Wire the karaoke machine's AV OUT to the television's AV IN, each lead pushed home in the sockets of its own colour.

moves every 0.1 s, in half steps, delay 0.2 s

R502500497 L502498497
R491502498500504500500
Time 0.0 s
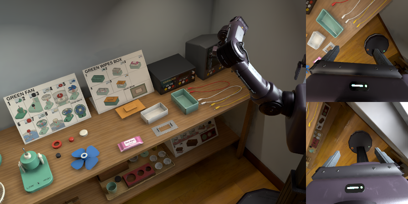C543 R675718513500600500596500472110e738641461 L577729556500600500596500472110e567655481

R477508500498510499500
R451512505495522494500
R420514509493536487500
R420514507494536485500
R446510502496524489500
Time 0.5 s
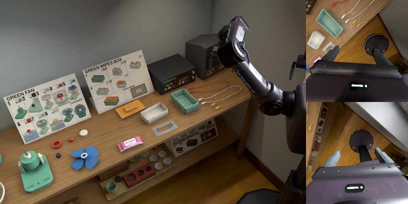C543 R664721514505600496590494456110e724642467 L578729556500600500596500472110e567655481

R478502499498512496500
R500500497500504500500
hold
hold
hold
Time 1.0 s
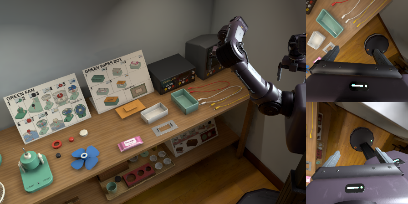C543 R657722515510599493583488446110e714644469 L578729556500600500596500472110e567655481

L497500498
hold
R502498494
R502496494
hold
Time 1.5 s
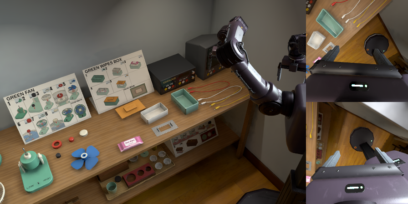C543 R656722515510599493584488446110e714644469 L577729556500600500596500472110e567655481

hold
hold
B500503504
B501509515
B501518531
B502526545
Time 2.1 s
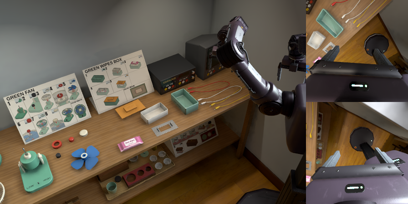C543 R656722515510599493584488447110e713644469 L577729556500600500596500472110e566655481

B502533556
B501538564
B501541569
B501542571
B501541569
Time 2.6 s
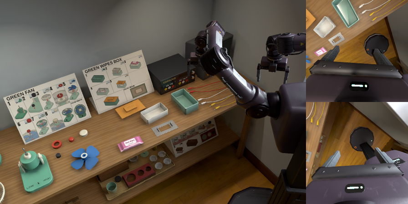C543 R623722516511599495593488465110e685644484 L537729540500600499600500493110e540655462

B501537563
B502531554
R508500499 B502524542
B501516528
B500508513
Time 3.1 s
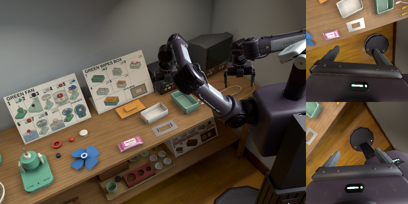C543 R585722509512599498598488488110e657643493 L497729512501600500599499516110e519655439

B502504508
B506508517
B510516533
B514524548
B518531559
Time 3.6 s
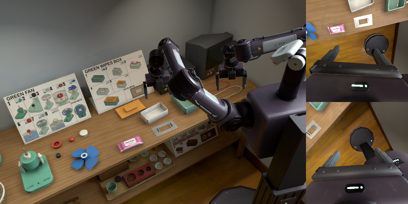C543 R579722507511599498599489494110e651643495 L490728505500600500598500522110e516655434

B520535566
B520537570
B520536570
B519534567
B518531562
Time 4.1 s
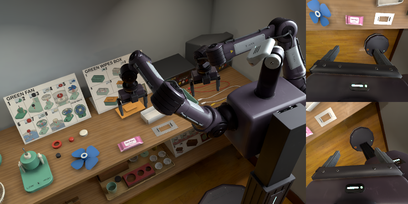C543 R541722498512599501597488519110e611644505 L456730474501600500589499546110e499655410

B515526552
B512520539
B508513525
B503505511
hold
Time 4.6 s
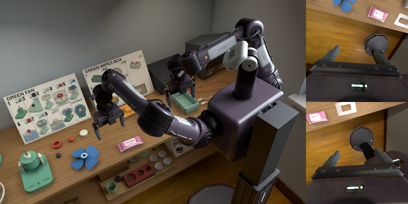C543 R516722485512599504592488537110e587643506 L437729445501600500578499562110e493655392

hold
hold
hold
hold
hold
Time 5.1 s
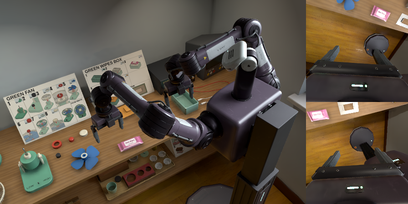C543 R516722485511599504592488538110e586644506 L438729444500600500578500563110e493655392

hold
hold
hold
R504506511500512503500
R507514523502526504460
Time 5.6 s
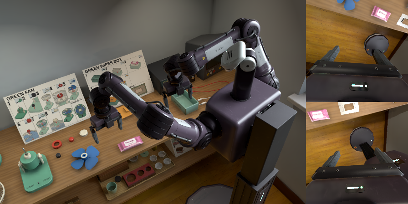C543 R516722485511599504592488538110e586644506 L437729444500600500578500563110e493655392

R512526544504544508460
R516534562505560514460
R518540572502572517500
R519542575499574517460
R516542575498576516460
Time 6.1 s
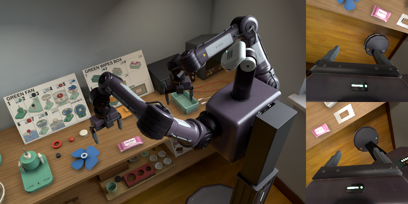C543 R518729496505600503600495500087e589648524 L437729443500600500578500563110e492655392

R514542574495576516460
R515542572492576517460
R516542575491576516460
R517542576487576513463
R517542576485576513500
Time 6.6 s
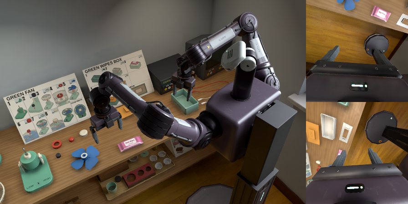C543 R521741517490600499574507433056e599659548 L437729443500600500578500563110e493655392

R516542575485576513500e552546547
R516540575483576512500
R517538573482574511500
R520540576480576510500
R520538576478576509500
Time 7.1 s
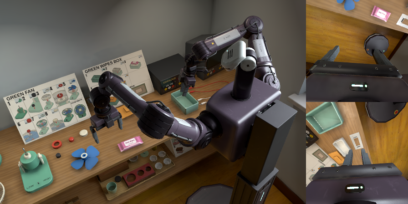C543 R525752538477597496510498401026e614673561 L437729444500600500578500563110e493655392

R519538575478574509500
R520536573477574507500e546544515
R520536573474572508500e543540510
R521536574474572508500
R523534573472572507500
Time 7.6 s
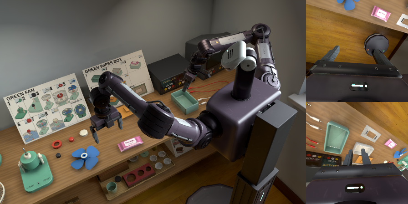C543 R529762556467594495449479416026e625685566 L437729444500600500578500563110e493655392

R523534573471572505500
R523534573471572505500
R521532571471572505500
R521532571471572505500e514528501
R522532570469572504500e510520500
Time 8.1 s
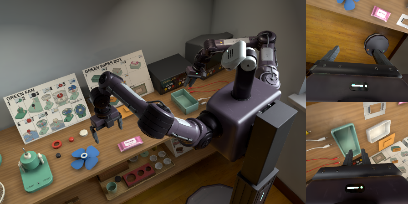C543 R534772577459591495412459476026e636696568 L437729444500600500578500563110e493655392

R523534568469570504500
R522532570468570506500
R524534571468570506500
R525536569468570506500
R523538568468570506500
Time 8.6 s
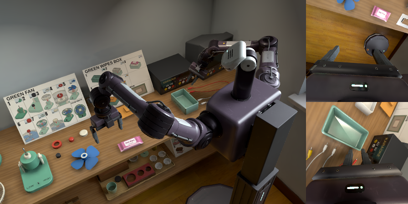C543 R540783599453588499426461554026e640705568 L437729444500600500578500563110e493656392

R520544566468566506500
R518548559471558505500
R514546544479542504500
R508538526489524504500e484516505
R504524511496510502500
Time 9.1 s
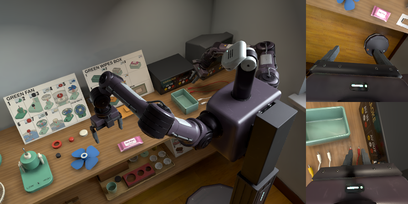C543 R546795616449586503474482595026e637713569 L437729444500600500578500563110e493656392

R502510501
R501502498
hold
hold
hold
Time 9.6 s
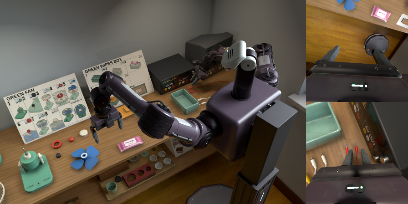C543 R546800619448586503481485597026e636714569 L437729444500600500578500563110e493655392

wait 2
R496508499
R491520498
R487532497
R484538498500498503500
R490538500
R496530502
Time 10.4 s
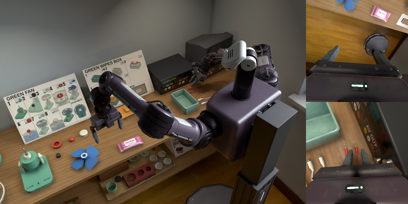C543 R544805619448585503481485597026e632717570 L437729444500600500578500563110e493655392

R499522502
R500514500
R500506500
hold
hold
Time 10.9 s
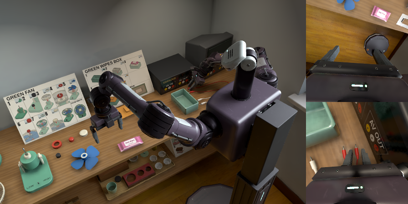C543 R542812620447585503480484597026e629720570 L437729444500600500578500563110e493655392

R503500500500500500474
hold
hold
hold
hold
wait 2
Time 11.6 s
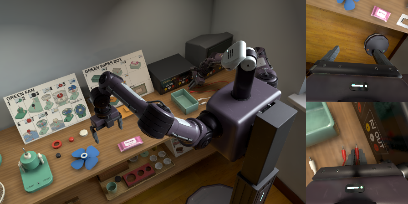C543 R543813620447585503480485597011e629720570 L437729444500600500578500563110e493655392

hold
R502482494
R503462492
R512448491500504500500
R527448491500512500500
R560464500500530497500e559480485
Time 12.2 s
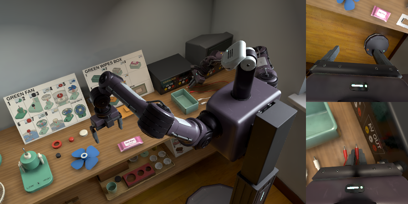C543 R544806619448585504481485597011e633717570 L437729444500600500578500563110e493655392

R592486512498546496500e570488481
R607500524497556498500e571496473
R613506533495560496500
R612504540496562499500
R611500542496562499500
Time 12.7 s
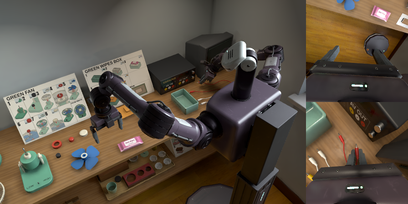C543 R564802622454587521518486597011e649714565 L437729444500600500578500563110e493656392

R609492545495562504500
R604490549494560508500
R588496549496552509500
R564502548496542509500
R532508537497526508500
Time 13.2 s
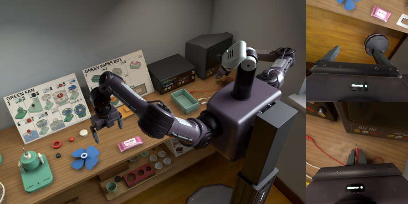C543 R594801635469587538569493572011e662714557 L437729444500600500578500563110e492655392

R507510528499512504500
R496508515
R496504505
hold
hold
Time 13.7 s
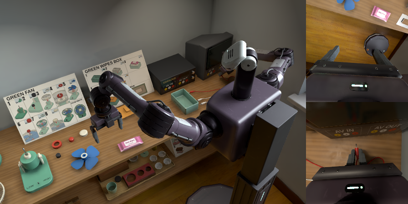C543 R599804644472586541580498559011e660716558 L437729444500600500578500563110e492655392

hold
hold
R500498500
hold
hold
hold
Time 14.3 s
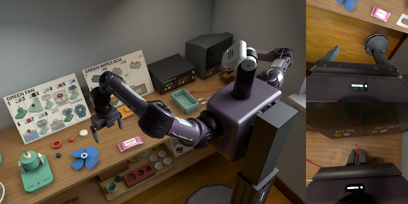C543 R599804644472586542580498560011e660716558 L437729444500600500578500563110e492655392

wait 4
R500496497
hold
hold
hold
R496498505
R492500511
R485500516e473498519
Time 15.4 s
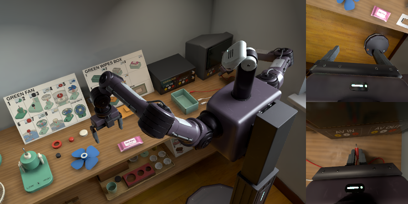C543 R599804644472586542580498560011e659716559 L437729444500600500578500563110e492655392

R483500519
R483496519500502500500
R486498515
R490498513
R492498514
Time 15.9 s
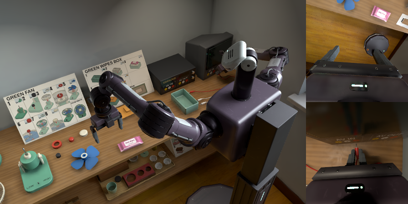C543 R594804649472587541581498559011e653716563 L437729444500600500578500563110e493656392

R489496514502500501500
R488496516
R485496519503500502500
R484494521506500502500
R483494522
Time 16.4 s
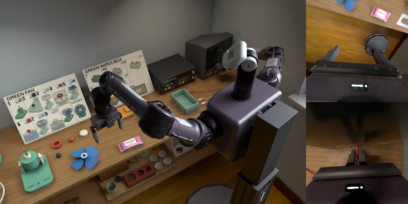C543 R593804652472587541581498559011e650716564 L437729444500600500578500563110e493656392

R485494519
hold
hold
R495496506505500504500
R502498497503500502500
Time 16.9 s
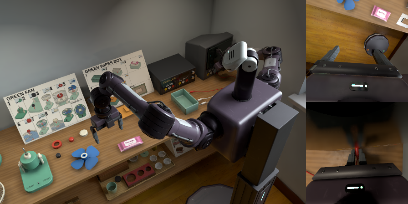C543 R592804653473587541581497559011e647717565 L437729443500600500578500563110e492656393

R504498495
R502498494
hold
hold
R501498496500500500510
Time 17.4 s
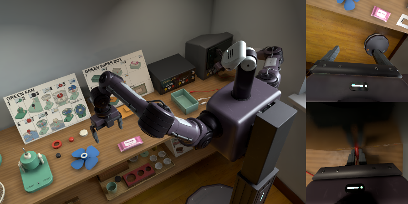C543 R592804653472586542581497559011e649717565 L437729444500600500578500563110e493656392

R501498496500500500508
hold
hold
R502494497
R504482491
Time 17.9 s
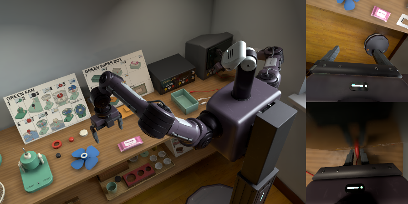C543 R592804653472586542581497559019e650717564 L437729444500600500578500563110e493656392

R509468482500498500507
R507458470498494499500
R498454460500486497500
R468468443501466496500
R441488425499448494500
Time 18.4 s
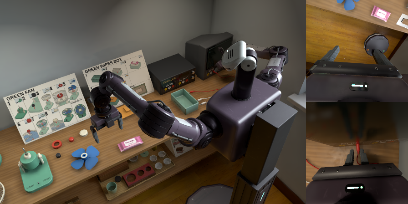C543 R593796647471587540577497563026e656714561 L437729444500600500578500563110e493656392

R426498416502440494500e499492502
R420500417504440495500e490494507
R417498417502438497500e480496513
R415494420500438500500e470496520
R411492429499436502500
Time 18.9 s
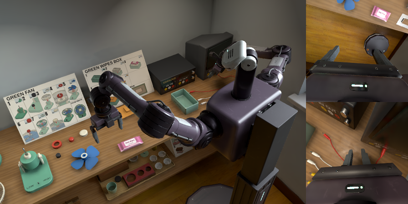C543 R576795628459588525539492592026e657712560 L437729444500600500578500563110e492655392

R409496441494436501500
R418506460490444503500
R433514476489454504500
R460524487490470503500
R481526495494486501500
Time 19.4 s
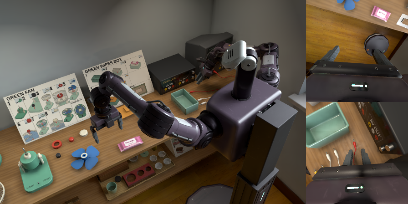C543 R551796612452587492479498598026e638712569 L437729444500600500578500563110e492655392

R497520498
R501508498502498501500
R501502498
R501500498500500500500
hold
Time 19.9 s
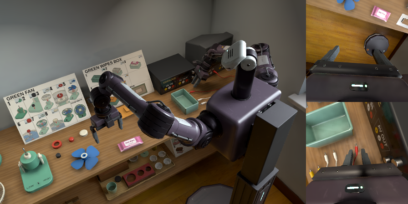C543 R548800611452587486472500596026e633714570 L437729444500600500578500563110e493655392

hold
hold
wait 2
R497508498
R494520495
R492532491
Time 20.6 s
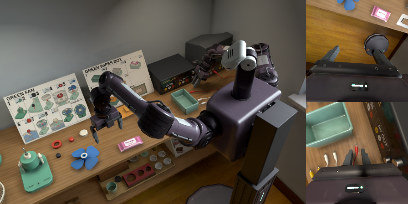C543 R548800611452587486472500596026e632714570 L437729444500600500578500563110e492655392

R492538491499500502500
R494536495
R498532496e482512504
R501524498e486506502
R501514498502500501500
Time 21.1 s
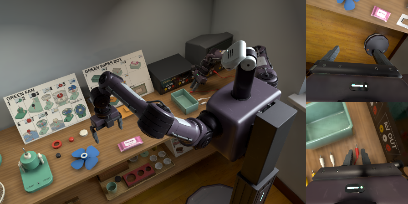C543 R545809610452586485472501596026e629718570 L437729444500600500578500563110e492655392

R501506498
hold
hold
R502498497500500500474
hold
hold
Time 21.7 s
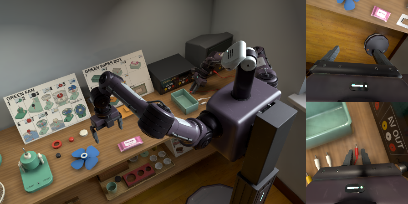C543 R545813610451586486472500596026e628719570 L437729444500600500578500563110e493655392

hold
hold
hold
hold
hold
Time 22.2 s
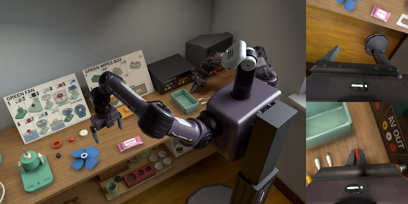C543 R545813610451586486472500596011e628719570 L437729444500600500578500563110e493655392

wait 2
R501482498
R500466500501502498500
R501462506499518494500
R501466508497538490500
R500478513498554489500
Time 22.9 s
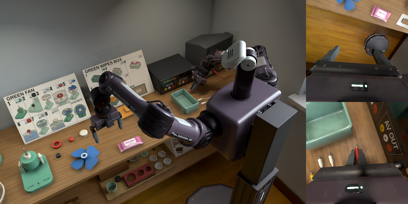C543 R545807611452587489478501597011e630717570 L437729444500600500578500563110e493655392

R501490516500562487500
R501496516500566490500
R501496516502568494500e501502498
R502496514503570500500e500502500
R502496514505568504500e497506500
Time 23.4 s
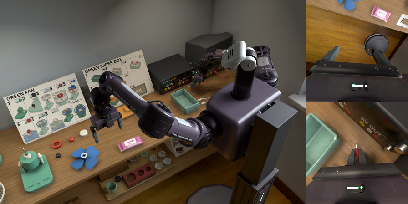C543 R545804615462591514535501594010e634717570 L437729444500600500578500563110e492655392

R502496514508566506500e494508501
R502496514508562509500
R500498513508550509500
R499500512507536508500
R498502506504520505500
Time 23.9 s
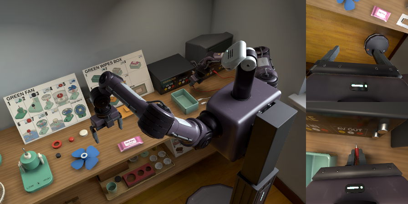C543 R545804619471588537579500562010e634719569 L437729444500600500578500563110e493655392

R499500504
hold
R501500498500500500500
hold
hold
